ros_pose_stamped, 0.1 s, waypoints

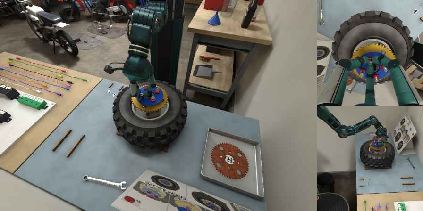R 596 29 217, 0 0 -100, -99 15 0, 13, tips 0 -14 153, 12 7 153, -13 8 153. Base. Camera 961 175 615, -63 -13 -77, -22 98 1
pose: {position: {x: 0.5961, y: 0.0293, z: 0.2175}, orientation: {x: -0.652, y: 0.758, z: 0.000, w: 0.001}}
gripper: {position: 0.0127}
thumb: {thumb_x: 0.0000, thumb_y: -0.0141, thumb_z: 0.1528}
index: {index_x: 0.0123, index_y: 0.0071, index_z: 0.1530}
middle: {middle_x: -0.0135, middle_y: 0.0078, middle_z: 0.1526}
base: {forward: 0.0000, left: 0.0000, turn_left: 0.000}

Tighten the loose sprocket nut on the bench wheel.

pose: {position: {x: 0.5956, y: 0.0300, z: 0.2171}, orientation: {x: -0.600, y: 0.800, z: 0.000, w: 0.001}}
gripper: {position: 0.0000}
thumb: {thumb_x: 0.0000, thumb_y: 0.0030, thumb_z: 0.1435}
index: {index_x: -0.0093, index_y: -0.0052, index_z: 0.1390}
middle: {middle_x: 0.0078, middle_y: -0.0044, middle_z: 0.1393}
